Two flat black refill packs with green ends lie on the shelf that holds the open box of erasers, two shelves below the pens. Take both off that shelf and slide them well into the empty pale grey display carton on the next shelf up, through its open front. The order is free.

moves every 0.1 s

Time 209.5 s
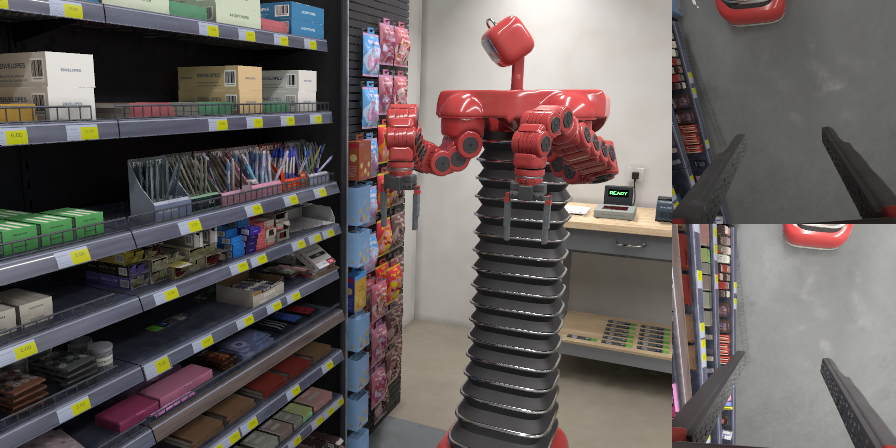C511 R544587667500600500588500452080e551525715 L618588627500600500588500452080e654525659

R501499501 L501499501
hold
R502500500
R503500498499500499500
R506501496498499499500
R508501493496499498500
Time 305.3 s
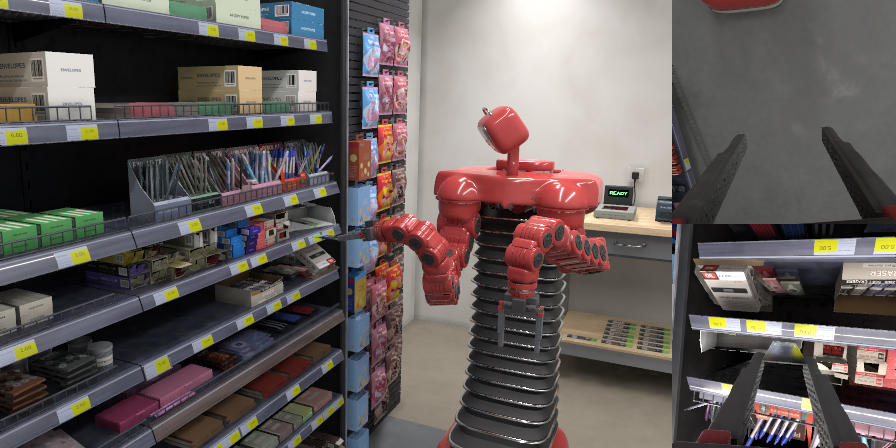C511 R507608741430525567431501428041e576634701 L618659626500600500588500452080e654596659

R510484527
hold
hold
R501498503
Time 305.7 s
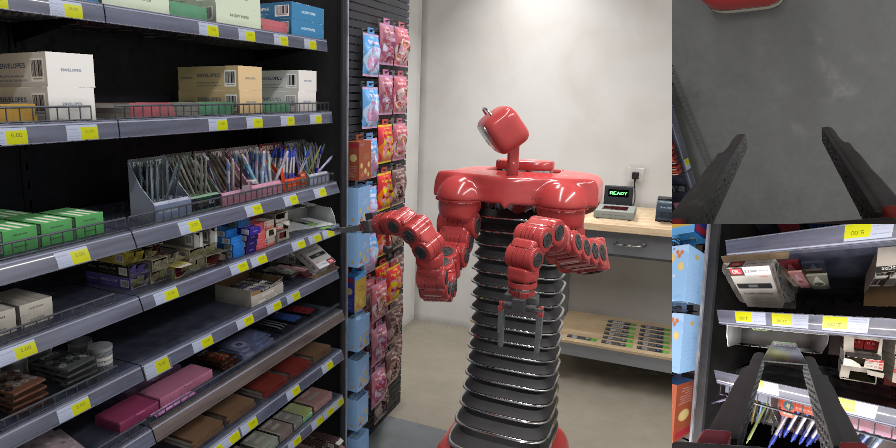C511 R510605747437525573424501435041e573631701 L618659626500600500588500452080e654596659

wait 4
R500499501
hold
hold
R492500508
R483501516500501501500
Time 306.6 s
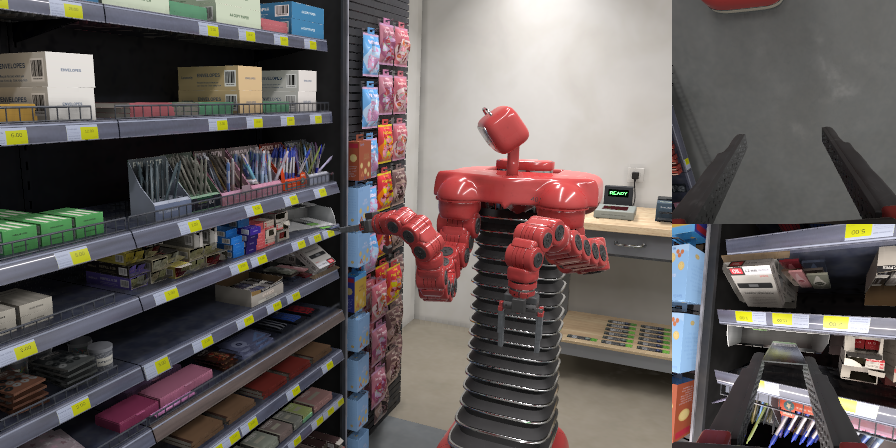C511 R509605748437525574424501435041e572632701 L618659626500600500588500452080e654596659

R471503528500502501500
R461504538
R455504544500502501500
R453504547e457506532 Le497499499
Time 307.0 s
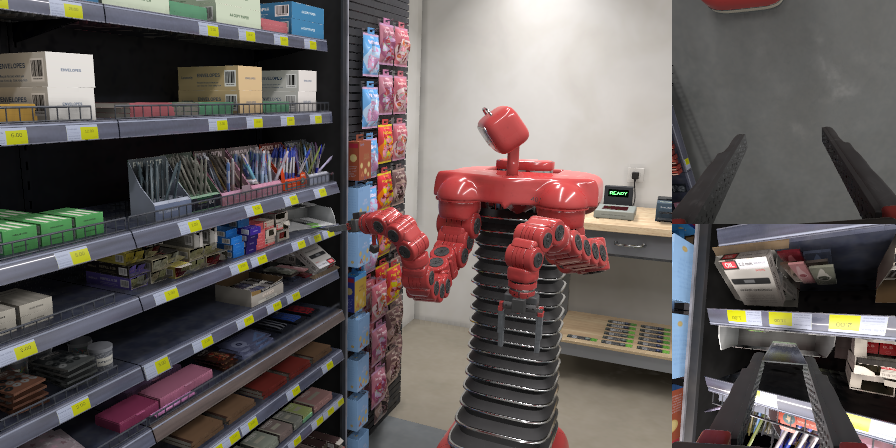C511 R499606758439525575423500437041e561633708 L618659626500600500588500452080e654596659

R453505549500501501500e458507534 Le498499499
R455506550e460508537 Le498500499
R456504552501500501500e460508540 Le498499499
R457504553e462508541 Le498499499
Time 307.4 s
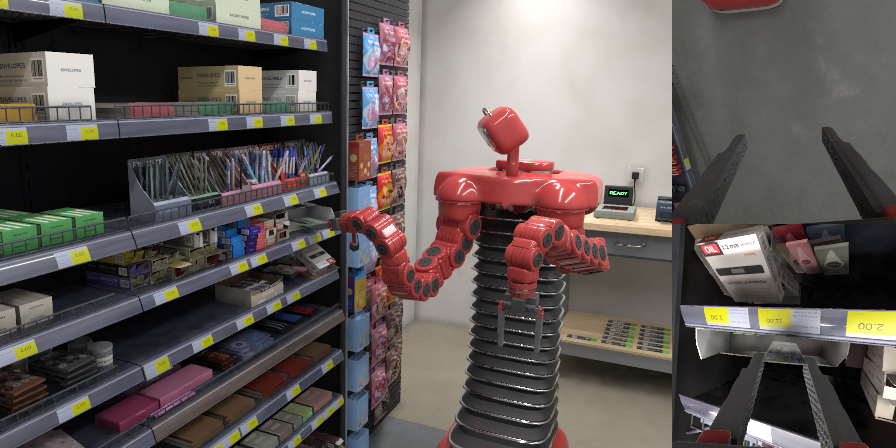C511 R484608773439524576422500438041e548635719 L618659626500600500588500452080e654596659

R459504552501499501500e464509542
R461505549501499501500e467508541
R468505542501499502500e474508535 Le499498500
R473503535502499502500
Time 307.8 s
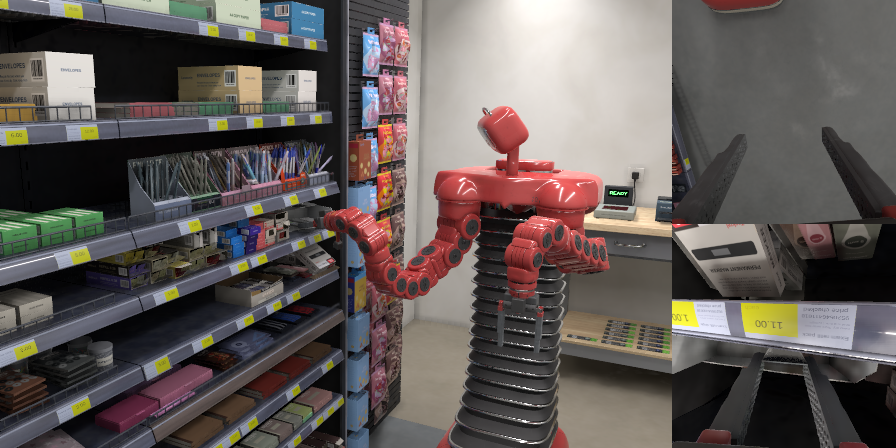C511 R473609787439523576422500438041e537637732 L618659627500600500588500452080e654597659

R479502528
R483503523502500501500
R487502518501500501500
R490502514501500501500
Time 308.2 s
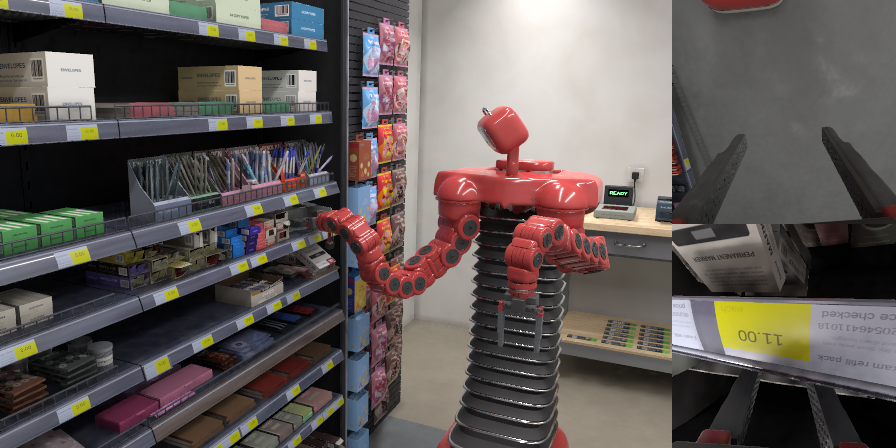C511 R466611796439520576422500438041e532639739 L618659627500600500588500452080e654596659

R494500509
R497500505
hold
hold
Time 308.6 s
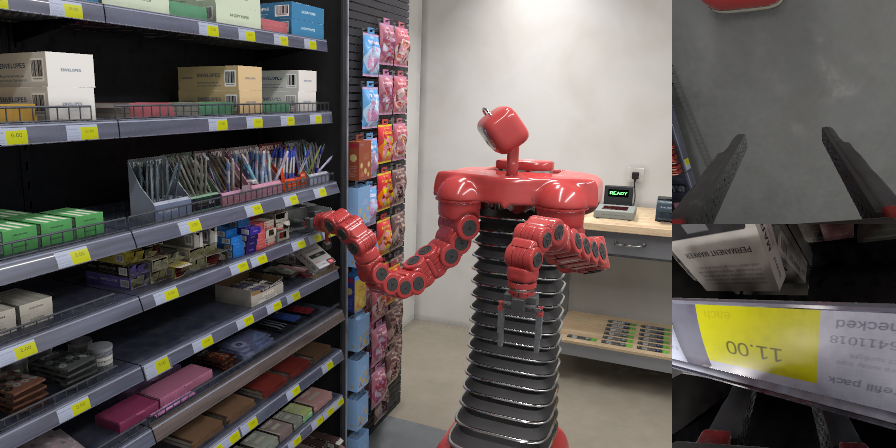C511 R464611798439520576422500437041e531639742 L618659627500600500588500452080e654596659

hold
hold
hold
R502498500
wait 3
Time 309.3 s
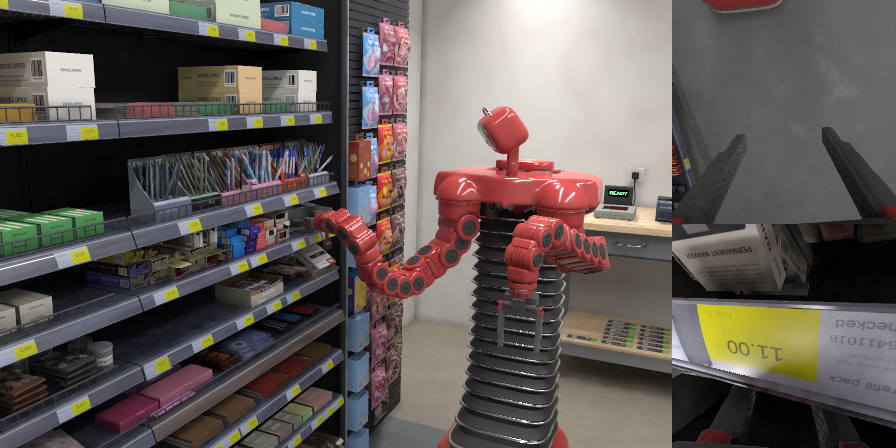C511 R464611798438520576422500437041e531639741 L618659627500600500588500452080e654596659

hold
R501499501500500500514
hold
hold
hold
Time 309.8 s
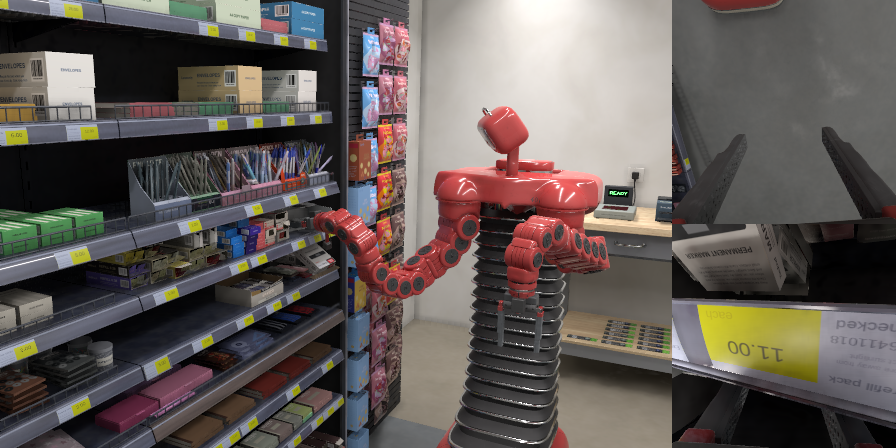C511 R464611798439520576422500437055e531639741 L618659627500600500588500452080e654596659

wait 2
R504498497
R508497491
R515496483
R523495474
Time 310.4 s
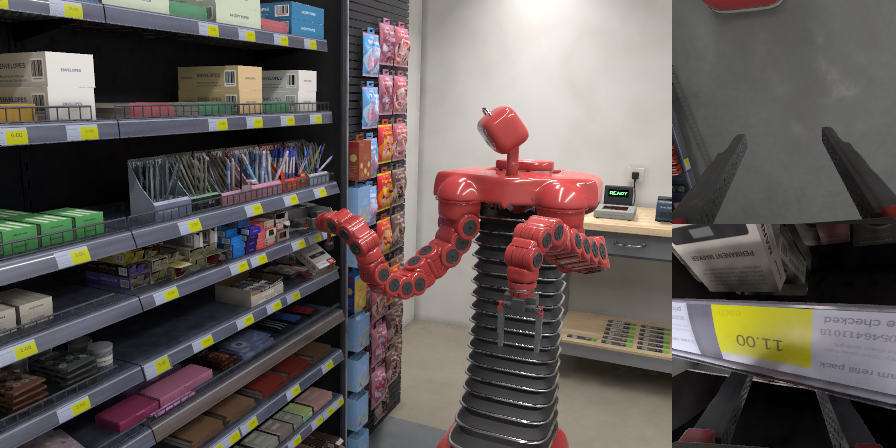C511 R466611795438520576422500437055e533639739 L618659627500600500588500452080e654596659

R530494466499500500500
R535493461498499499500
R539493457496498496500
R543493455493497493500
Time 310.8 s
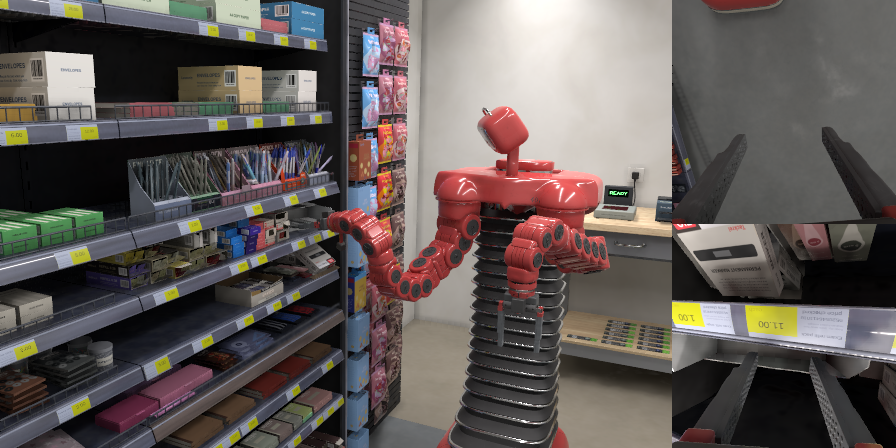C511 R477609782437522575423500436055e540638729 L618659627500600500588500452080e654596659

R546493452491496491500
R548493450489495490500
R549494449488494489500
R549494449488494489500
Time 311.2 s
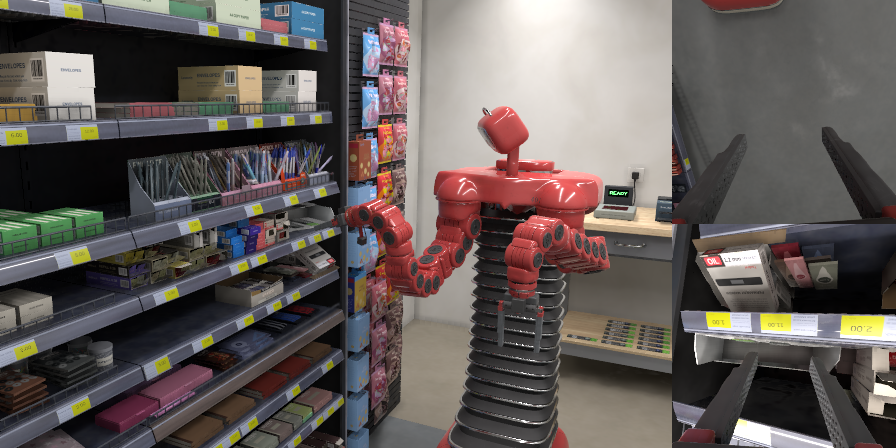C511 R491607767436537568427501431055e551628716 L618659626500600500588500452080e654596659

R546494454489494490500
R539495461490495491500e537466473
R528496472493497493500e528474483
R516496484
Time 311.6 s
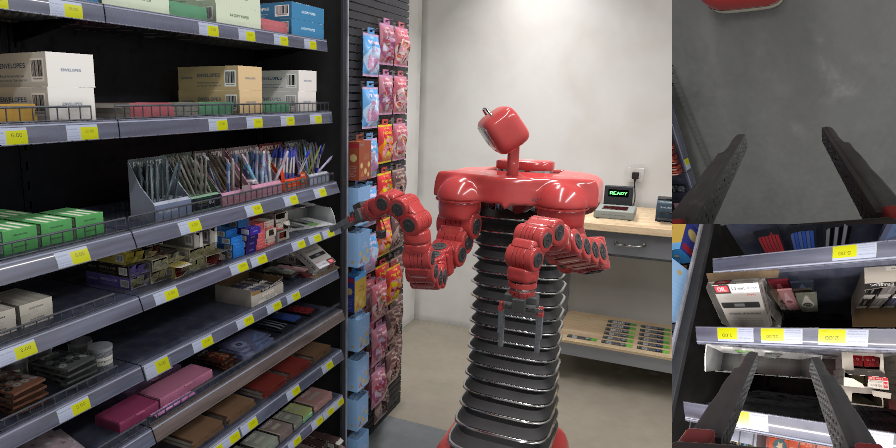C511 R502606754436548560431500428055e563617707 L618659626500600500588500452080e654596659

hold
hold
hold
hold
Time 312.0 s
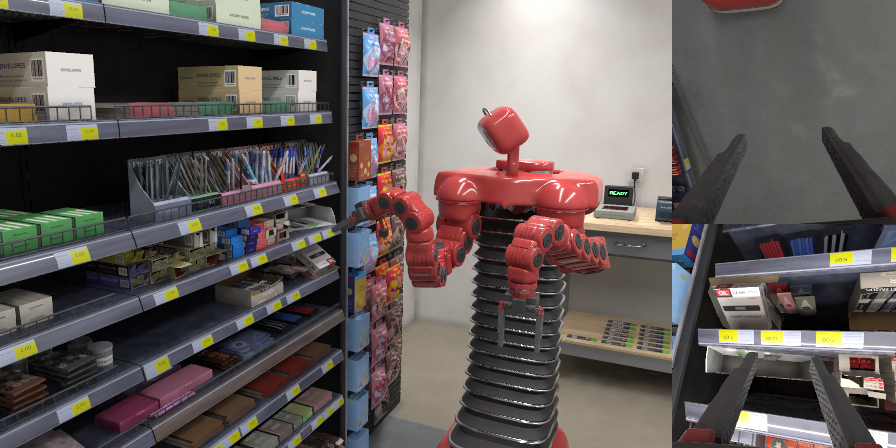C511 R503606753437550560431500428055e565615706 L618659626500600500588500452080e654596659

hold
hold
hold
R500500502
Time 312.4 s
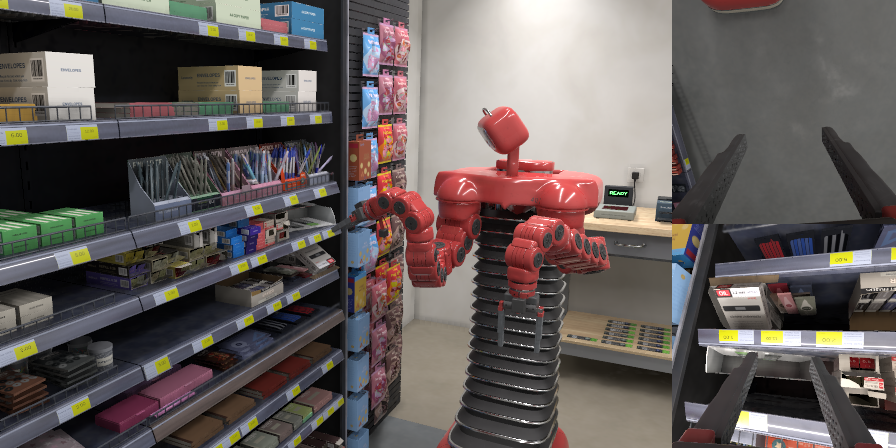C511 R503606753437550560431500428055e565615706 L618659626500600500588500452080e654596659

hold
hold
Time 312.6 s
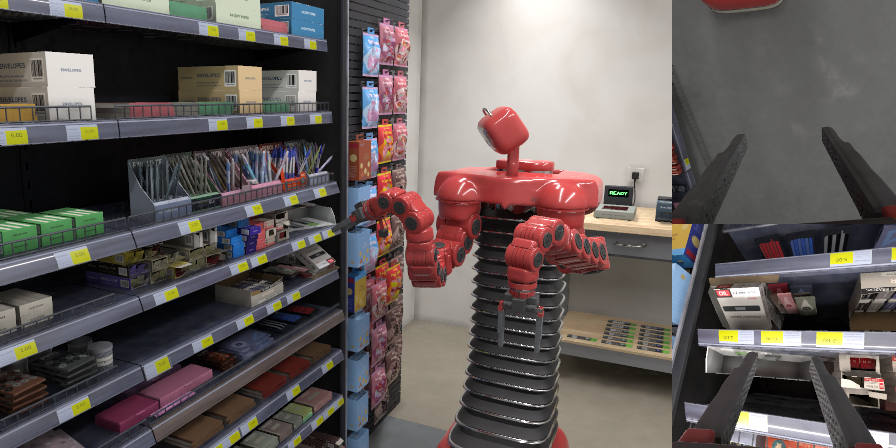C511 R503606753437550560431500428055e565615706 L618659626500600500588500452080e654596659

hold
hold
hold
hold
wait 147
done
